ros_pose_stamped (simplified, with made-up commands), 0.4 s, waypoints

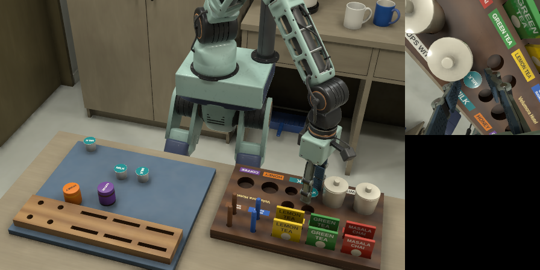R 379 355 52, 1 1 -100, 94 -35 1, 51. Base. Camera 1372 365 965, -76 -23 -61, -29 96 0
pose: {position: {x: 0.3789, y: 0.3551, z: 0.0520}, orientation: {x: -0.821, y: -0.570, z: -0.005, w: 0.000}}
gripper: {position: 0.0507}
base: {forward: 0.0000, left: 0.0000, turn_left: 0.000}

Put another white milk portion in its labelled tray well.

pose: {position: {x: 0.3819, y: 0.3308, z: 0.0764}, orientation: {x: -0.823, y: -0.568, z: -0.002, w: 0.004}}
base: {forward: -0.0006, left: -0.0003, turn_left: 0.000}
